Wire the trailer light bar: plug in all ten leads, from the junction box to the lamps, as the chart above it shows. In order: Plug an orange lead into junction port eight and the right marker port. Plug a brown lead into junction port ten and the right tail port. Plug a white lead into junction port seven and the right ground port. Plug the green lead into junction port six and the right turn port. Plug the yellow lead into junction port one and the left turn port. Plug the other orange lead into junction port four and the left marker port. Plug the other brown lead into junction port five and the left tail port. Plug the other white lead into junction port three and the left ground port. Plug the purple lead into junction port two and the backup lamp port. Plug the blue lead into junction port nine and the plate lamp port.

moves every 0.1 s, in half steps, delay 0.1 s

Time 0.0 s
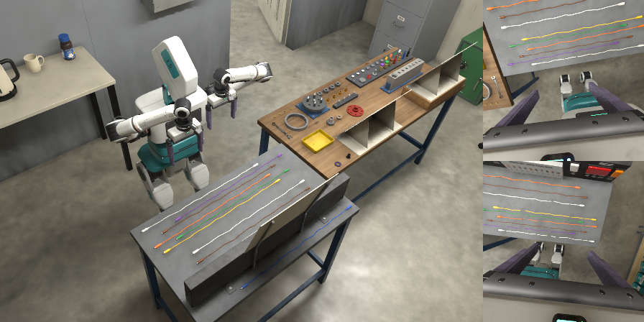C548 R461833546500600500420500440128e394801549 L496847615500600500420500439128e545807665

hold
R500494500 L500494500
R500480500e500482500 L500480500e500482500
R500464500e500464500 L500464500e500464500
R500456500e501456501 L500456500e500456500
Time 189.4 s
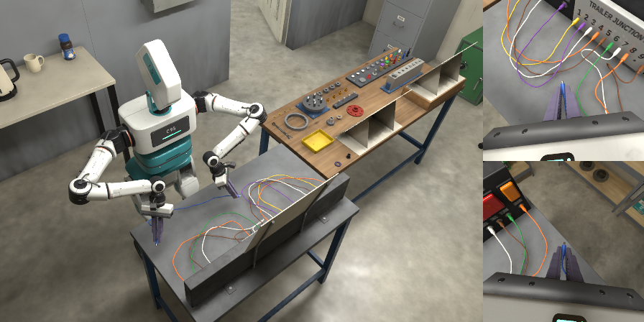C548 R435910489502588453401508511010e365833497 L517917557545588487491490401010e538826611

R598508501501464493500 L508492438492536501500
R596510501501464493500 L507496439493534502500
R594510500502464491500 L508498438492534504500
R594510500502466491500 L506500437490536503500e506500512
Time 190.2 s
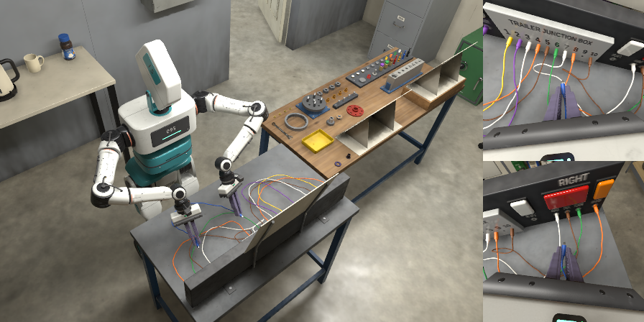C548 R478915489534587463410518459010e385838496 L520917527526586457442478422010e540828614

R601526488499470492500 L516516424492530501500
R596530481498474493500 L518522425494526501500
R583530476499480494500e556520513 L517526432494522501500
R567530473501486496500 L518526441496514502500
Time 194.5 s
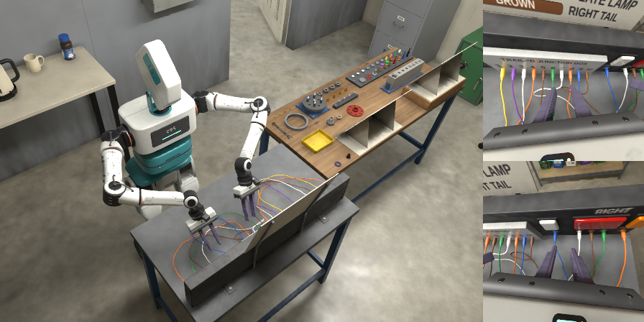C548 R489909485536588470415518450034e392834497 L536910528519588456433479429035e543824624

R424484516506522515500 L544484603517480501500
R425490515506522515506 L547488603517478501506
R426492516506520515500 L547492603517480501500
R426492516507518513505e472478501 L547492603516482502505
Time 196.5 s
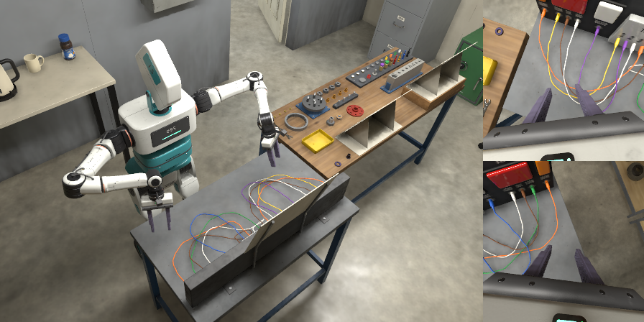C548 R433901498505595471401500483059e357827499 L567901604527596488461499408060e539837687

hold
hold
hold
hold
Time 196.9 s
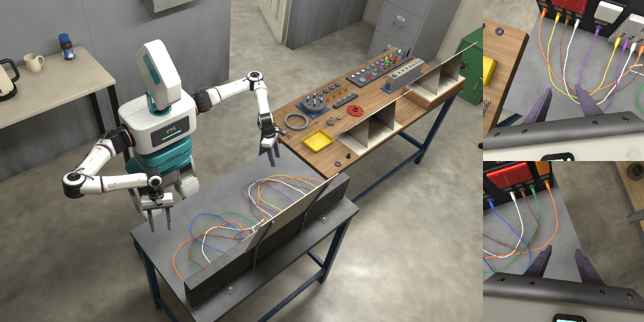C548 R433901498505595471401500483059e357827499 L567901604527596488461499408060e539837687

hold
hold
hold
hold
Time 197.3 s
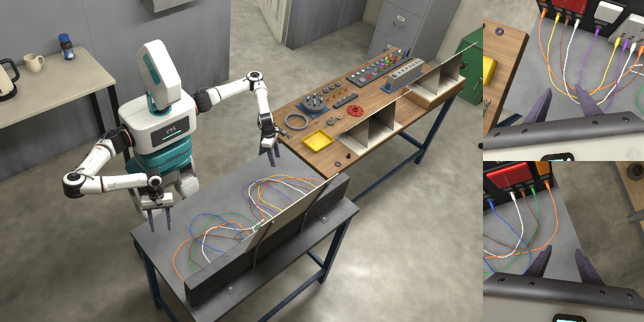C548 R433901498505595471401500483059e357827499 L567901604527596488461499408060e539837687

done
